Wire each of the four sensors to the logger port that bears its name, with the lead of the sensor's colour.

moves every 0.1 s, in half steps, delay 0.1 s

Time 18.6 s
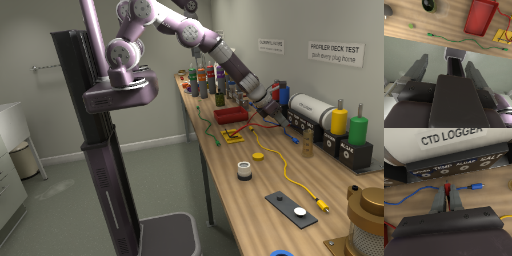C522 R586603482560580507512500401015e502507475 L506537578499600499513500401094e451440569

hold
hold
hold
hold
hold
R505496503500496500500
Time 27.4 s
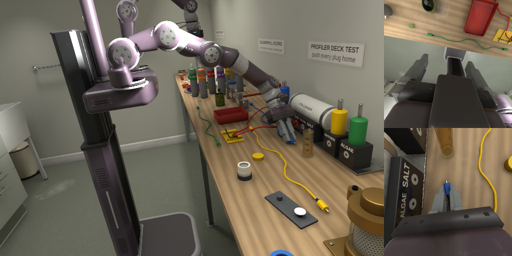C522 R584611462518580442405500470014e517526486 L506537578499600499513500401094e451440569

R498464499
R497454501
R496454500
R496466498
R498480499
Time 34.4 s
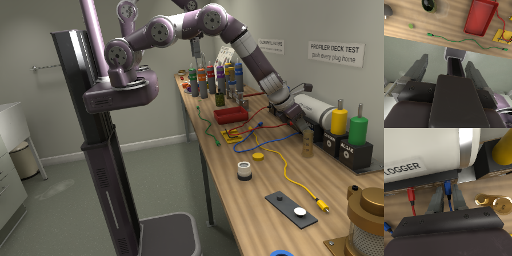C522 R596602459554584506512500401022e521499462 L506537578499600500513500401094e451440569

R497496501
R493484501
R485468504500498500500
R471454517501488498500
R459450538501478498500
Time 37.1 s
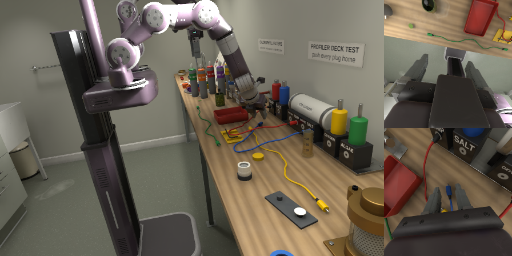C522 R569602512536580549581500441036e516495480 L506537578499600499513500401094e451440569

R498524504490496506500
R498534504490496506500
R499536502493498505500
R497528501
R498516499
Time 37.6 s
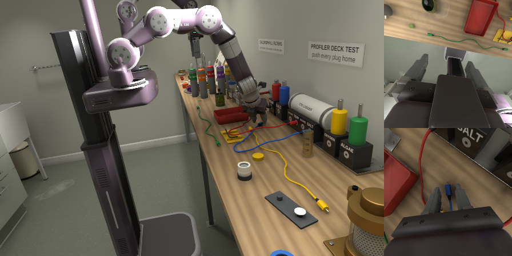C522 R569610513530584545582501443036e519501482 L506537578499600499513500401094e451440569

hold
hold
hold
R497498501498500499464
hold
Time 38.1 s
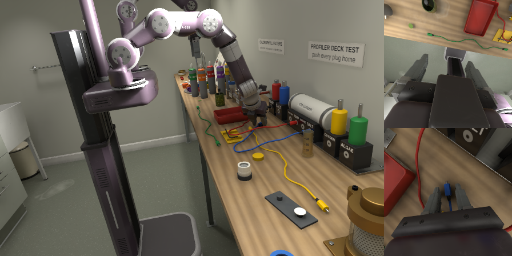C522 R569612513531584544582500443025e519502482 L506537578499600499513500401094e451440569

R498498499500500500500
hold
R498496499
R498484499
R498470499
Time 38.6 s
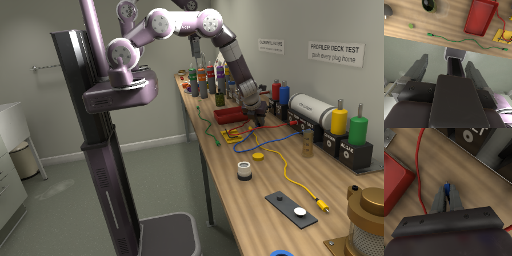C522 R569610513531584544582500443014e518501482 L506537578499600499513500401094e451440569

R497458501
R497454501
R496462500
R498474499
R500486500
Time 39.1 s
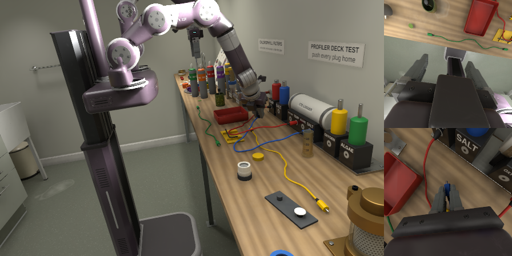C522 R569601513531584544582500443014e517492482 L506537578499600499513500401094e451440569

hold
hold
R496486500501506498500
R493472501501512498500
R495456502501522498500
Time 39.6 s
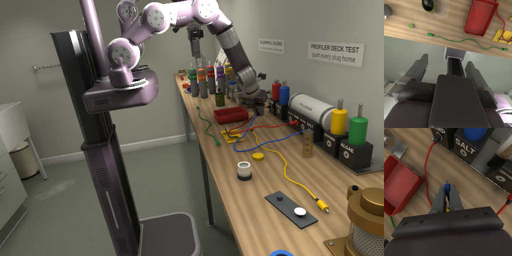C522 R569597513534584543578500438014e515489482 L506537578499600499513500401094e451440569

R496448503503530499500
R503444504503534499500
R513450504501534498500
R527468509502536496500
R536492513502536496500
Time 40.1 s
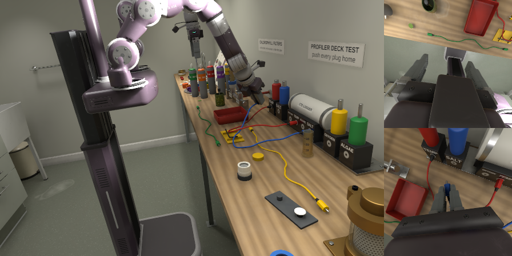C522 R572585514547582533557500418014e508480487 L506537578499600499513500401094e451440569

R534518517500534496500
R527536518500534496500
R519540516500532496500
R511536514502526496500
R505534512502524496500
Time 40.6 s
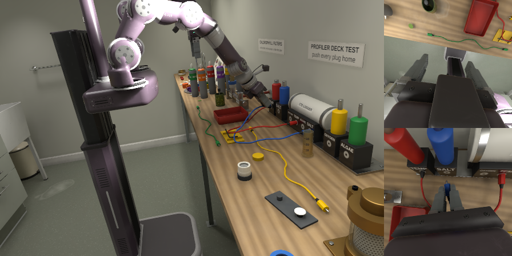C522 R579594519556581518530500405014e500498492 L506537578499600499513500401094e451440569

R506534510500524496500
R507532508500524496500
R507526508499518497500
R504520504499510497500
R501508503501504498500
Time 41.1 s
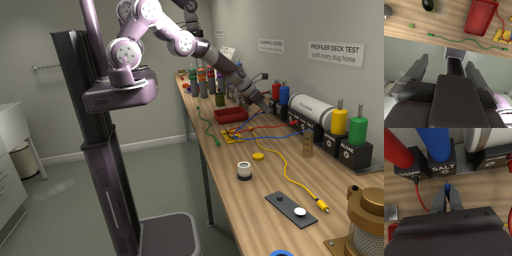C522 R581602521560580508513500401014e493517494 L506537578499600499513500401094e451440569

hold
hold
hold
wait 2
R500498500
R506498501500502500500e509500504
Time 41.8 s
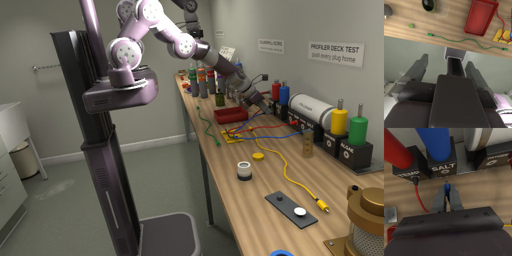C522 R581602521560579508513500401014e493518494 L506537578499600499513500401094e451440569

R514498503e519498507
R519498503e522498509
R521498502e522500506
R518498500e518500504
R513498500e515498505
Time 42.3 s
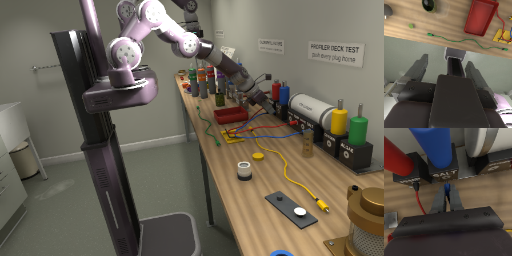C522 R586603522560580507512500401014e498517495 L506537578499600499513500401094e451440569

R511496501e515498505
R513496502e515498505
R519498503e517500506
R521498502e518500504
R525498503e518502504
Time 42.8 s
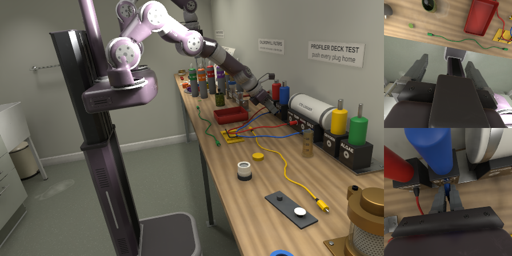C522 R588602522559580507512500401014e503516497 L505537578499600499513500401094e452439569

R527498504e516504503
R523496503e510506503
Re504508500
R517496502
R508496502
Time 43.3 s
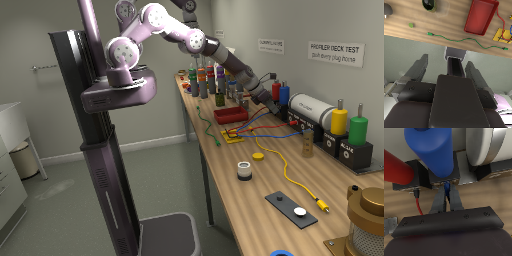C522 R589603523559581507512500401014e504515497 L505537578499600499513500401094e452439569

R502496501
R498496499
R496496500
hold
hold
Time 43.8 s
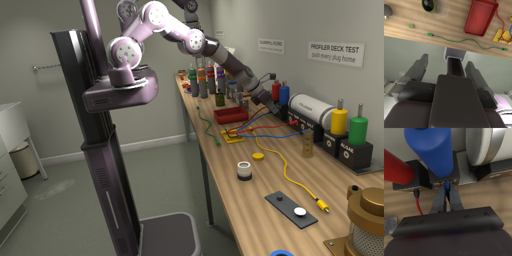C522 R589603523560580507512500401014e502515497 L506537578499600499513500401094e452439569

R496496500501500498510
R498496499501500498508
hold
R500496500
R494484499
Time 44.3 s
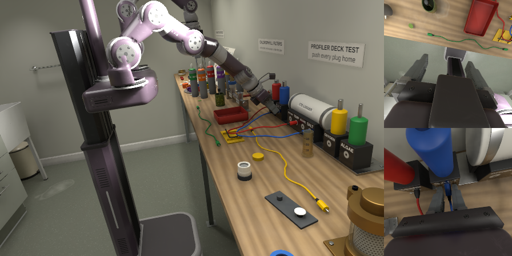C522 R589602523561579507512500401022e502516497 L506537578499600499513500401094e451439569

R486468497500496500500
R479462497500482500500
R478466494499470502500
R478470491500464500500
R475476488500462500500
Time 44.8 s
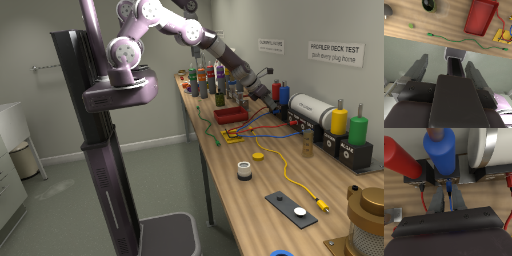C522 R584594522558579518530500405022e503501494 L506537578499600499513500401094e451439569

R474482485500462500500
R473486482500462500500
R469492481502462501500
R468496480501460503500
R469498478499460502500
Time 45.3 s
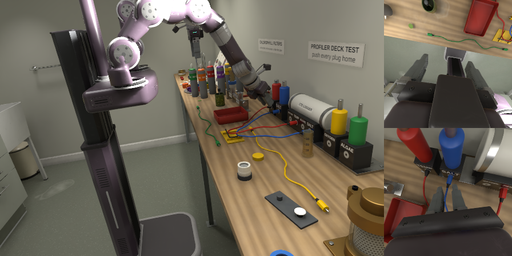C522 R579591518550579535558499419022e511488487 L506537578499600499513500401094e451439569

R471500477500462500500
R472502475502462501500
R472504475502462501500
R472506475500462500500
R474504476500462500500
